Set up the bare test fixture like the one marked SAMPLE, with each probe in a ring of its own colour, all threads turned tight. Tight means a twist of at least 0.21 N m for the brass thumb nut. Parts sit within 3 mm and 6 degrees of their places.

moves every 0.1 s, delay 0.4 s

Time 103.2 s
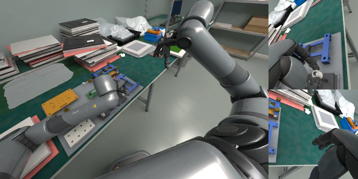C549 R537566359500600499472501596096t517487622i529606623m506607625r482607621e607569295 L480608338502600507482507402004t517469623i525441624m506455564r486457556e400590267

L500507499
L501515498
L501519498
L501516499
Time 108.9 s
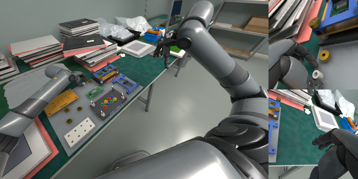C549 R537567359500600499472501596096t517487622i529606623m506607625r482607621e607569295 L399623378501600507492507401016t517476624i525431625m506456574r487460566e389581262

Lt500493500i499506500
Lt500493499i499506499
Lt500493499i499507499
Lt501497499i500503499
Lt501494498i500504498
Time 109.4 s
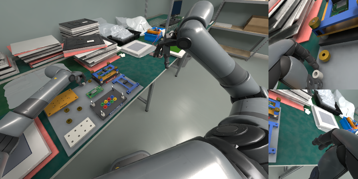C549 R537567359500600499472501596096t517487622i529606623m506607625r482607621e607569295 L399623378501600507492507401009t517472624i525438625m506456574r487460566e389581262

Lt501490497i499508497m500500497r500500497
Lt501488497i499510497
L500498500i499510497m500500497r500500497
L502488499t502489497m500500497r500500497
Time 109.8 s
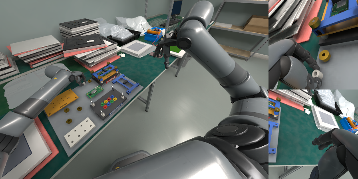C549 R537567359500600499472501596096t517487622i529606623m506607625r482607621e607569295 L399623378501600507492507401005t516470624i525441625m506456574r487460566e389581262

L507477498i499510496m500500497r500500497
L521470494t503490497m500500497r500500497
L535469488
L543473485m500500497r500499497
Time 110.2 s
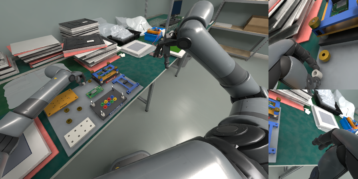C549 R537567359500600499472501596096t517487622i529606623m506607625r482607621e607569294 L399621378501600507492507401003t515468623i525441625m506456571r487460563e389581261

L545477484
L547480484e500499501
L548482484t504490498m500500497r500499498e502499504
L549484483e505501507
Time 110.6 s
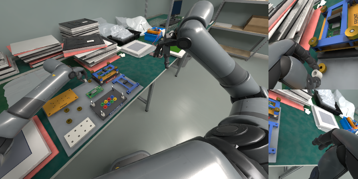C549 R537567359500600499472501596096t517487622i529606623m506607625r482607621e607569295 L412609373500600507492507401003t515468623i525442625m506456567r487460559e387579260

L549486483e508503509
L549488483e510504511
L549490483500500499500e512504513
L546493484e513504514
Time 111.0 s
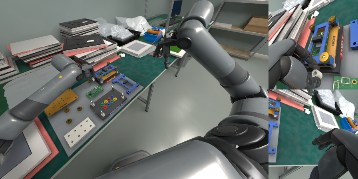C549 R537566359500600499472501596096t517487622i529606623m506607625r482607621e607569295 L433601366500600507492507401003t516468624i525442625m506456564r487458557e388580261

L541498486e513504513
L530504490
L518508493
L507507497
